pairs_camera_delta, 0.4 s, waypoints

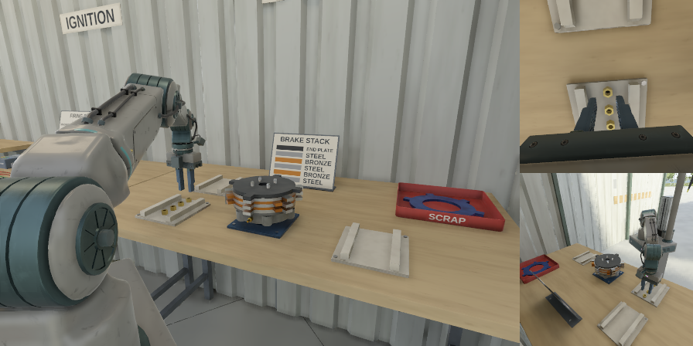R -248 48 1006, 2 96 26, 91 10 -41, 30. Base. Camera 370, -2 -96 -27

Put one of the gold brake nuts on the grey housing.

position x=+5 y=+36 z=+13 rotation rx=+0.5 ry=+0.8 rz=+0.4 | base forward=+0 left=+0 turn_left=+0.0
